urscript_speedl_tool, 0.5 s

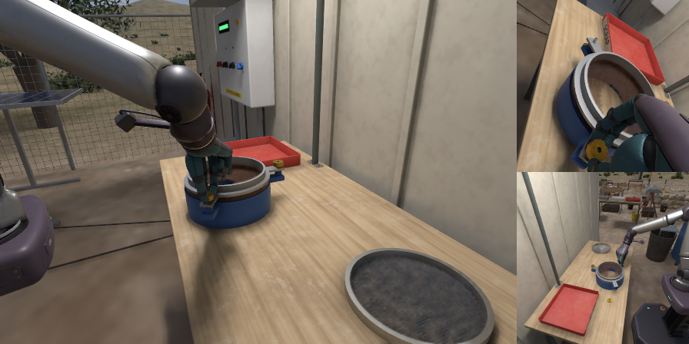R -114 259 521, 1 100 -1, 8 1 100, 18, tips 14 29 124, 24 62 126, 6 62 124, -10 43 56, -22 42 51. Base. Camera 1162, -2 39 92, 100 4 0

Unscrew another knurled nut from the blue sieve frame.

speedl(in_tool([0.000, 0.000, 0.000, 0.01, 0.00, -1.85]), a=5)
rq_move(247)
set_thumb([0.001, 0.001, -0.002])
set_index([0.000, 0.000, 0.000])
set_middle([0.001, 0.003, 0.003])
set_ring([0.000, 0.000, 0.000])
set_little([0.000, 0.000, 0.000])
set_base([0.000, 0.000, 0.000])
